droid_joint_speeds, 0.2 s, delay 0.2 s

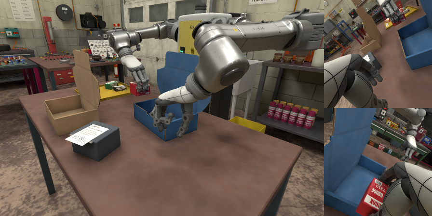R joints 78 27 -71 107 90 -51 0, 490 170 152, -15 5 -99, -7 100 6, 65, tips 12 10 134, 25 90 135, 7 91 135, -11 91 131. L joints 24 89 -27 88 127 -64 -64, 547 548 132, 4 -8 -100, -50 86 -9, 40, tips 14 -23 134, 26 -78 135, 6 -79 135, -11 -43 71. Torso joints 700. Base. Camera 782 943 383, -43 -82 -38, -89 46 1

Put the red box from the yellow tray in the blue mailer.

[-0.23, -0.27, -0.30, -0.29, -0.23, 0.26, -0.14, 0.52, 0.000, 0.000, 0.000, 0.000, 0.000, 0.000, 0.000, 0.000, 0.000, 0.000, 0.000, 0.000, 0.00, 0.00, -0.01, 0.02, -0.01, 0.01, 0.02, 0.62, 0.000, 0.000, 0.000, 0.000, 0.000, 0.000, 0.000, 0.000, 0.000, 0.000, 0.000, 0.000, 0.003, 0.000, 0.000, 0.00]
